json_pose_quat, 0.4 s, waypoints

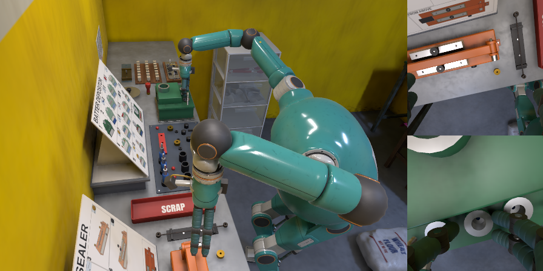R 545 -422 99, 0 -1 -100, 4 -100 1, 35, tips 0 -26 146, 12 26 147, -12 26 147. L 394 464 301, 0 0 -100, 0 -100 0, 126, tips 0 75 145, 12 -74 147, -12 -74 147. Base. Camera 397 858 862, 2 -78 -63, -99 -8 7
{"right": {"position": [0.545, -0.422, 0.099], "rotation": [0.003, 1.000, 0.019, -0.001], "gripper": 0.035, "thumb": [0.000, -0.026, 0.146], "index": [0.012, 0.026, 0.147], "middle": [-0.012, 0.026, 0.147]}, "left": {"position": [0.394, 0.464, 0.301], "rotation": [0.000, -1.000, 0.000, 0.000], "gripper": 0.126, "thumb": [0.000, 0.075, 0.145], "index": [0.012, -0.074, 0.147], "middle": [-0.012, -0.074, 0.147]}, "base": [0.000, 0.000, 0.000]}

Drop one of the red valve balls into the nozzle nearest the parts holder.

{"right": {"position": [0.546, -0.419, 0.120], "rotation": [0.002, 1.000, 0.020, -0.003]}}
